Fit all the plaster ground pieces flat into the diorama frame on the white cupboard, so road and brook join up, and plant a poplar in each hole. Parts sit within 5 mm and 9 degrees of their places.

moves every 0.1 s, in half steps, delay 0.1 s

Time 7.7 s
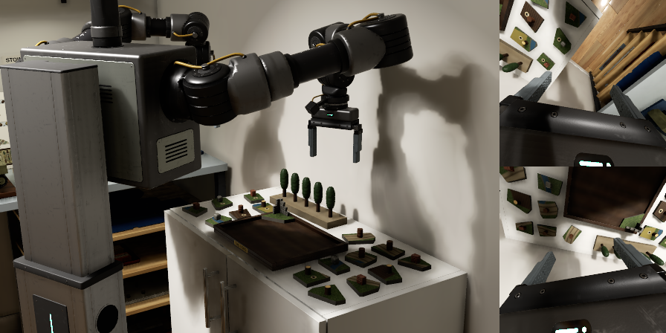C517 R553620654500600500419500558110e570541602 L465617751500600500419500558110e403539738

L500498500 B500500420
B500500424
B500500430
B500500435
R499498502 L497500501 B500500445
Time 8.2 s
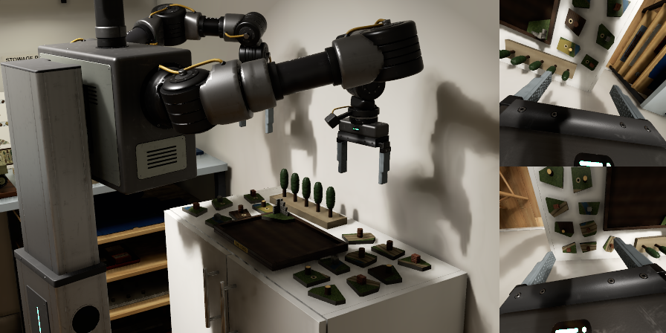C517 R563620614500600500438500578110e565541559 L505617732500600500438500578110e443539736

R498498504 B500500454
B499500465
L496500503 B499500476
B500500489
R498500504 L496500504
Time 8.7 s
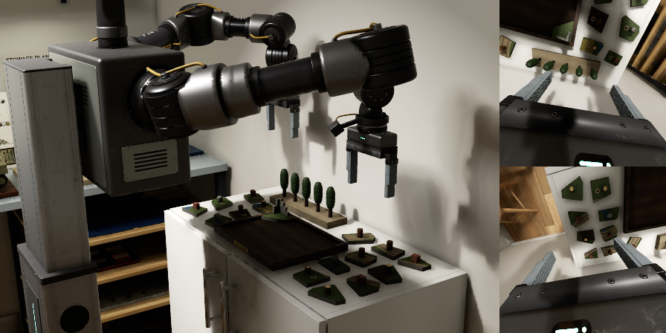C517 R563619595500600500448500586110e556541536 L521617719500600500448500586110e463539731

hold
hold
hold
hold
R498508504500494500500 L498502499500506500500
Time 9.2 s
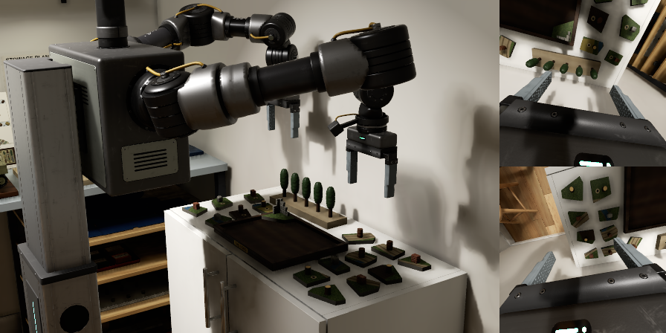C517 R563620595500600500449500586110e556541536 L522617719500600500449500586110e463539731

R498518513500484500500e502496514 L496504503500514500500e496490500
R499528529500464500500e500480531 L493508510500532500500e492472498
R500534545500444500500e498466553 L489510513500550500500e489458495
R498536557500424500500e501474570 L486512515500568500500e487460496
R498536564501414498500e504494573 L482512518500582500500e483474503
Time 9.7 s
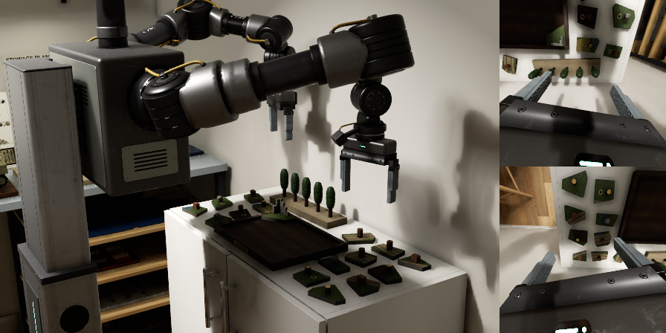C517 R563626602500600500425500566110e557537543 L520619721500600500475500597110e462534730

R498538568500408500500e505514572 L481510520500588500500e482492513
R499540569502408501500 L481512520500588500500e481496515
R499540564502416501500 L481512520500588500500e483492512
R498538550501432498500 L482510518500588500500e485490508
R497530534501454498500 L482510518500588500500e485502513
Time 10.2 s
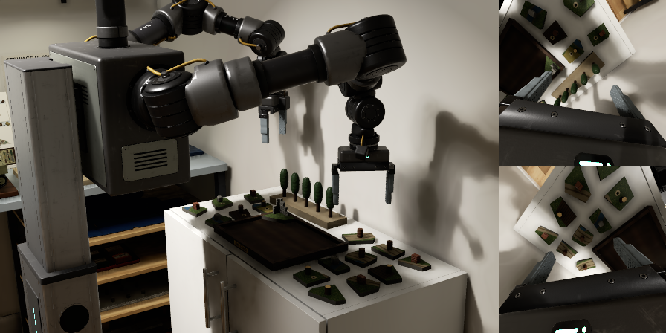C517 R562636619499600500400499493110e557540562 L515622726500600500551500586110e457531732

R498522517501474498500 L482510518500588500500e486506515
R501512507 L481512520500588500500e484512519
L481512520500588500500e482508518
R500500500 L481512520500590500500e484506514
L482510518500590500500e483510516
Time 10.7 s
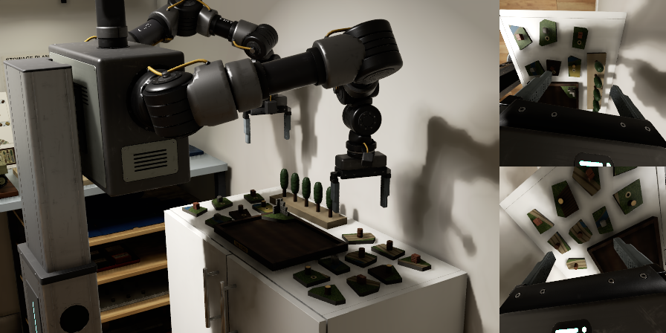C517 R562641622500600500403500476110e557542568 L511625730500600500595500531110e453532736

L482510518500588500500e483510516
L482512518500588500500e484506514
L481512520500588500500e483510516
L481512520500586500500e484508514
L483512516500578500500e485510513
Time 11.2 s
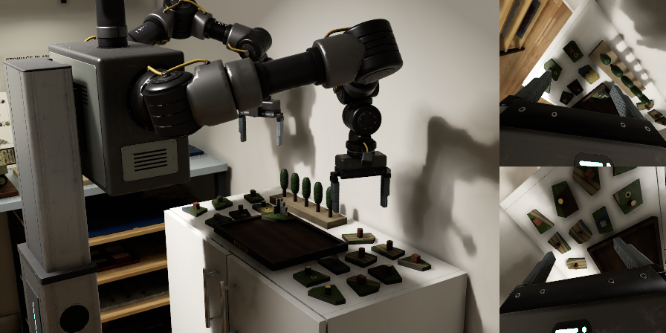C517 R562640622500600500403500476110e557542568 L506628736500600500584500445110e449534740

L487510513500564500500e488512512
L492508507500542500500e491512509
R500500500 L496506504501522498500
L497504501500510500500
hold
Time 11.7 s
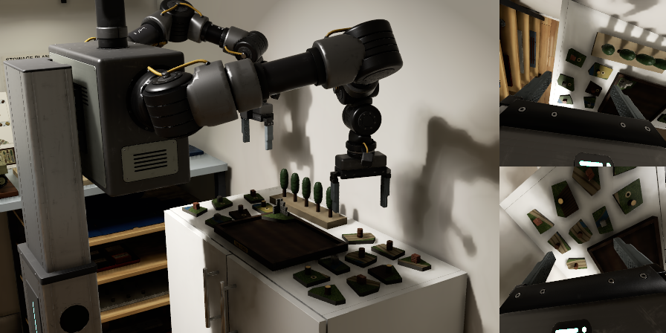C517 R562641622500600500403500476110e557542568 L503630738500600500554500416110e446537743

L500500500
hold
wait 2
R500504500 L500504500
R500516500e501520498 L500516500e500516500
R500532500e501536498 L500532500e500532500
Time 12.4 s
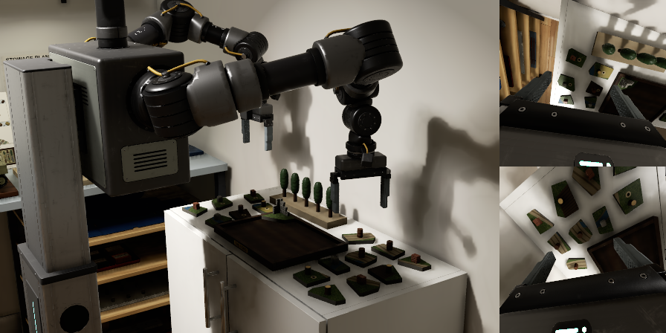C517 R562641622500600500403500476110e557543568 L503631738500600500554500416110e446537743

R500548500e501548498 L500548500e500546500
R500554500e502552501 L502554501e502550501
R500550500e502548501 L500550500e502548501
R500542500e500540500 L498542499e500540500
R499540497e500540500 L498540499e498540499
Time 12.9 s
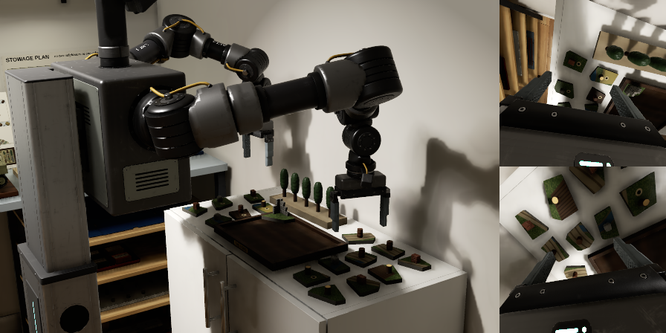C517 R562654623500600500403500476110e557554568 L503643738500600499554500416110e447548743

R498534499e499538497 L501534498e498538499
R500522500e499526497 L501522498e498528499
L500508500
hold
hold
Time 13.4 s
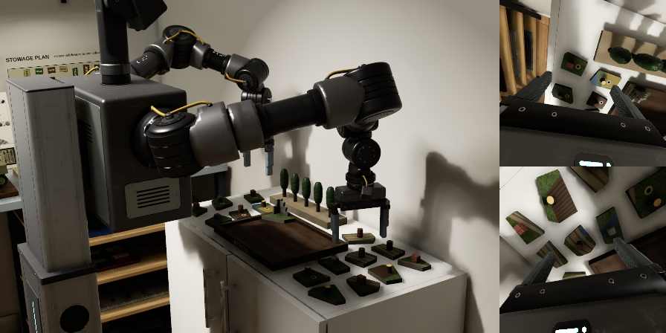C517 R562660622500600500403500476110e557562568 L503649738500600499554500416110e447556743

hold
hold
R496502494500502500460 L494506499500500500460
R491502482500510500460 L484512496500502500460
R477504457500524500460 L461520494501504498460
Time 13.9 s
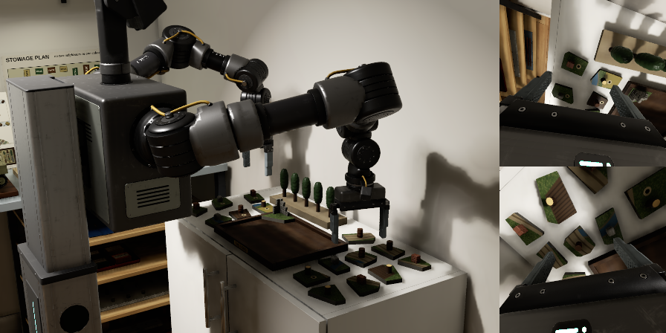C517 R562660621500600500403500478104e557562568 L502650738500600500554500416110e446556743

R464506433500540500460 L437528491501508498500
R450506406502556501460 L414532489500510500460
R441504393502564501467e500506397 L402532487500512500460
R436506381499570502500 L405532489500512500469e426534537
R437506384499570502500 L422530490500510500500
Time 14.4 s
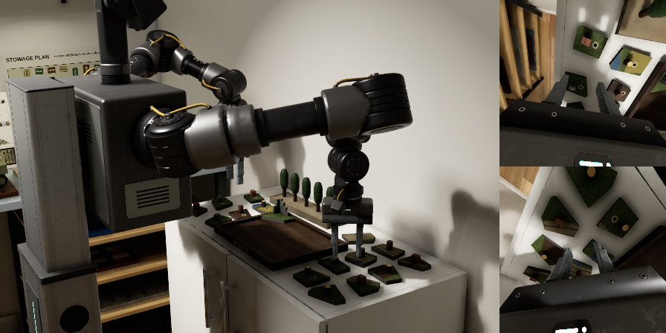C517 R551661600500600501402500522036e559564549 L483658736500600500546500411045e433559751

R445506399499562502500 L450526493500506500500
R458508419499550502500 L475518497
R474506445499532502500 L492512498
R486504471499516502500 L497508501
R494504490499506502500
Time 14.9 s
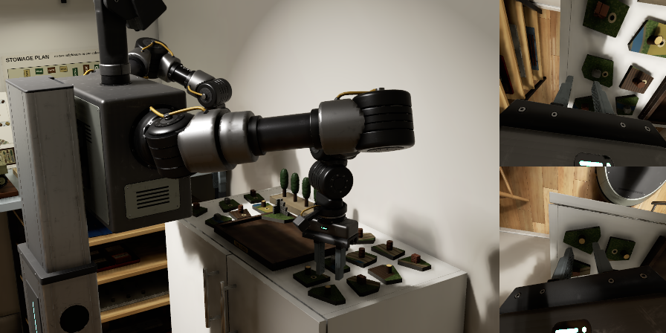C517 R539663579500600501421499562036e555567527 L474663734501600501543500410036e424565755

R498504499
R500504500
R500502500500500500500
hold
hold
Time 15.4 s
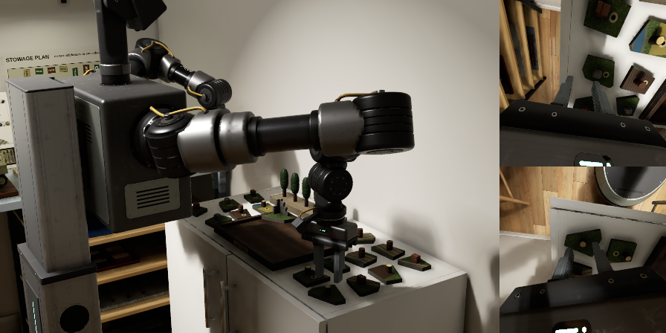C517 R539663578499600501423499563036e555568526 L473663734500600500543500410036e424565755

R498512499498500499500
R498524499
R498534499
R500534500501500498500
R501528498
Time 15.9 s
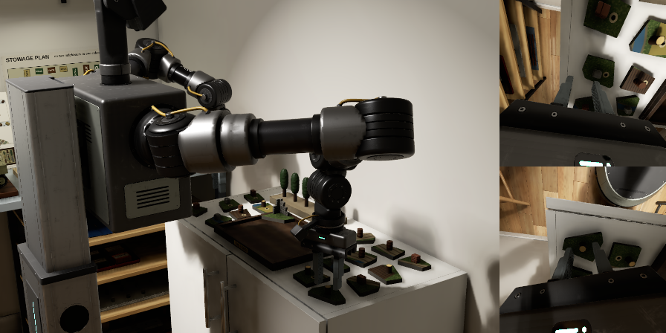C517 R539669578500600500423500563036e556571527 L474663734500600500543500410036e424565755

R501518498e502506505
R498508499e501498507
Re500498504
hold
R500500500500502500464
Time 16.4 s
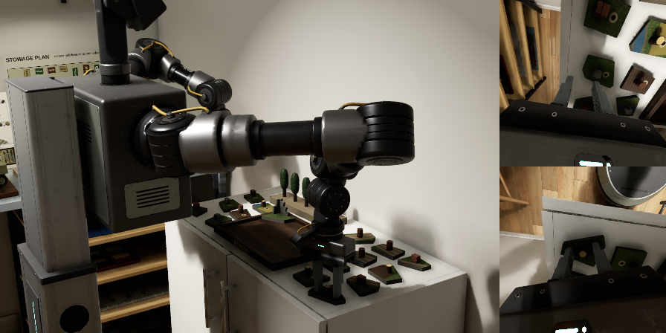C517 R539672578501600500423501563036e557573528 L473663734500600500543500410036e424565755

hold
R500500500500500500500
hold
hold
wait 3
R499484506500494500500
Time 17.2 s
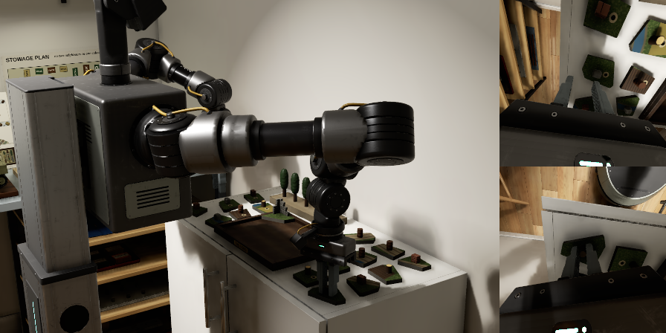C517 R539672578501600500423500564014e557573528 L474663734500600500543500410036e424565755

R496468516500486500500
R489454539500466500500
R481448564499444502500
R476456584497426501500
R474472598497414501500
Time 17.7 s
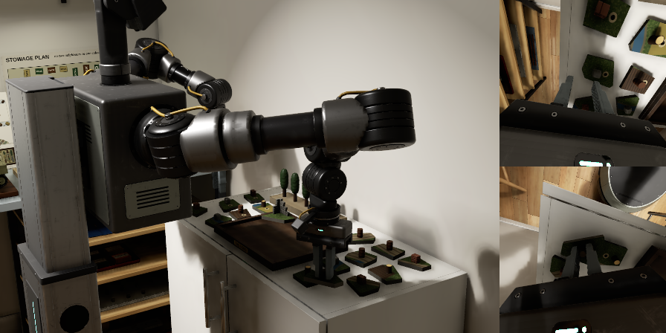C517 R537664585500600500410500544014e558567536 L473663734500600501543500410036e424565755

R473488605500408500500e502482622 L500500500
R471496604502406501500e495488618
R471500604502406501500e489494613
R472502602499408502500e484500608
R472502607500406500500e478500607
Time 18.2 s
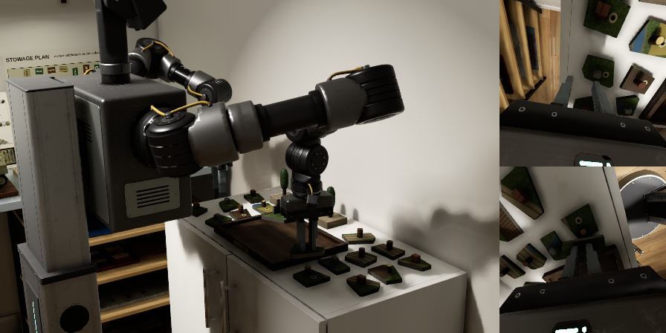C517 R529660612500600499407500464014e557562567 L474663734500600500543500410036e424565755

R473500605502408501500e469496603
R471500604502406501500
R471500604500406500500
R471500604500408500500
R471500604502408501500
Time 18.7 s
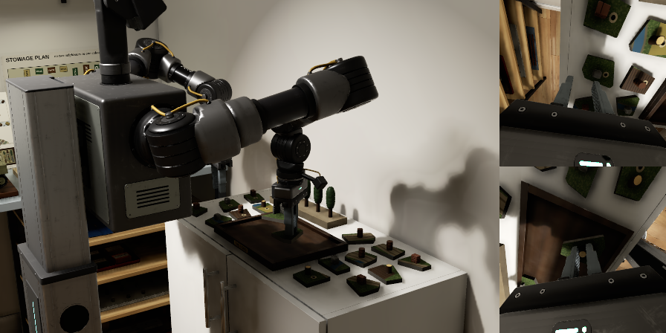C517 R522660639500600498466499406014e549562594 L474663734500600500543500410036e424565755

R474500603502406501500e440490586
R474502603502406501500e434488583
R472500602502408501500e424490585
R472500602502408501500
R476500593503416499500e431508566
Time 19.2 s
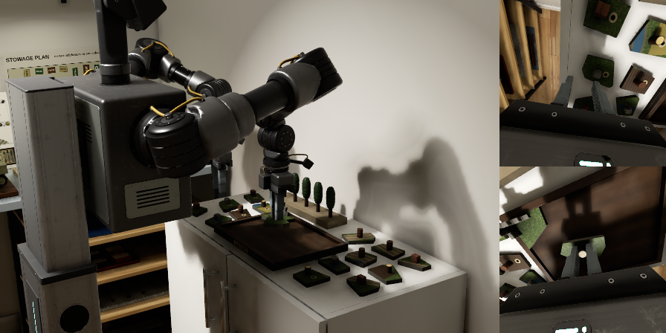C517 R514661667500600498548499412014e532560617 L474663734500600500543500410036e424565755

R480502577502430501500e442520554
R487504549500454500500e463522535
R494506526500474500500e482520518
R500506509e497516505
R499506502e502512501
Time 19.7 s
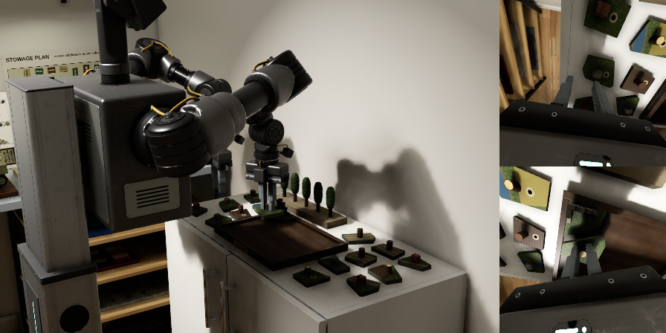C517 R509661684500600498586499449014e519564630 L473663735501600500543500410036e424565755

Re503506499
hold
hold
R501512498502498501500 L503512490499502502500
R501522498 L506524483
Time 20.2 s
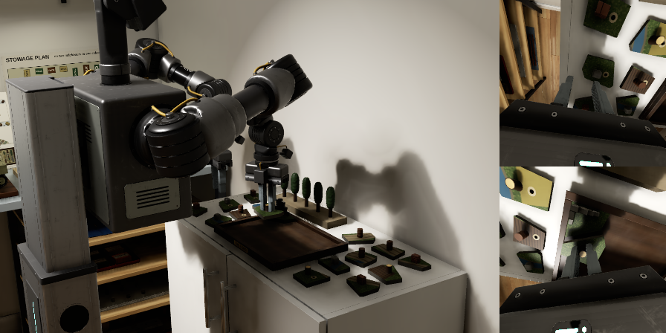C517 R509662684500600499586499450014e519565630 L473663734500600500543500410036e424565755

R501524498502498501500 L507534486
R502520501 L503536495
R501516503 L500528500
R498516504 L497528501500500500464
R502512505e502516501
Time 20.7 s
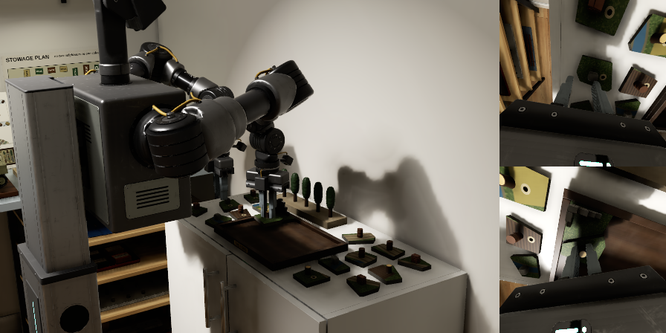C517 R509667684500600500587500451014e520569630 L475668732500600500542500409035e427568755

R505508507
L496528504
R502504505
hold
L492530507
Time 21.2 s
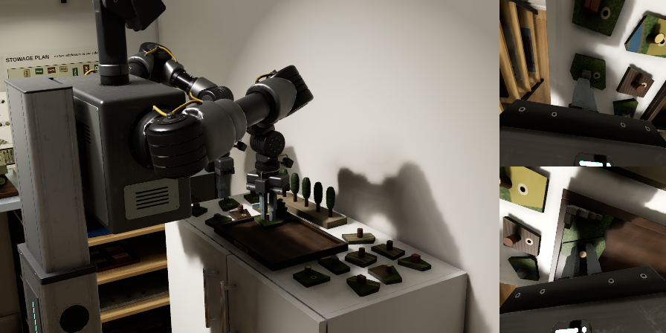C517 R509669684500600500587500451014e520572630 L476668731502600500542499409000e427569755

hold
hold
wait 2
R503504508
R502504510
hold
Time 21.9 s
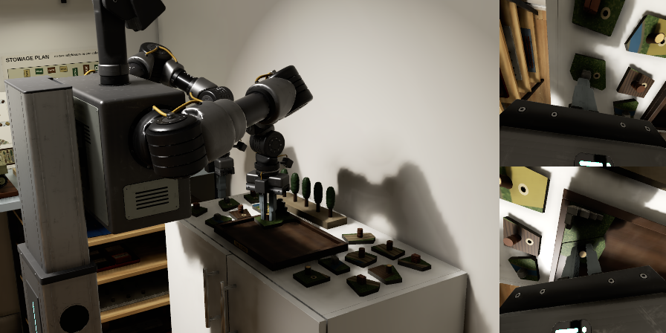C517 R509669684500600500587500451014e520572630 L476668731502600500542499409000e427569755

hold
R503504508500500500514 L492528507499500506526
R503502508500500500512
R503500508 L492524507
R502494505 L492520507
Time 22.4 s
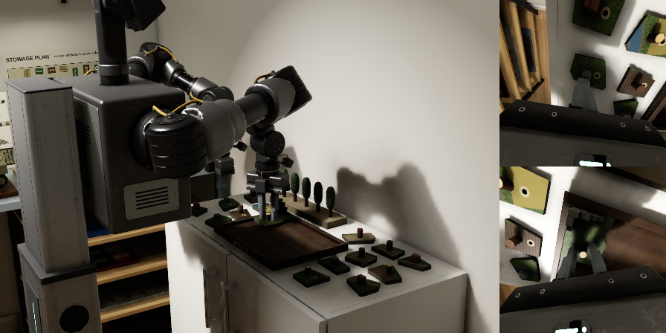C517 R510669685500600500587500450026e519572631 L475668731502600501542500409007e427569755

R504482502500498500500 L495510502
R512472495500494500510 L498500499500500504510
R533474483500484500500 L509484500
R559484471500472500500 L521468499
R590494458500458500500 L521468497
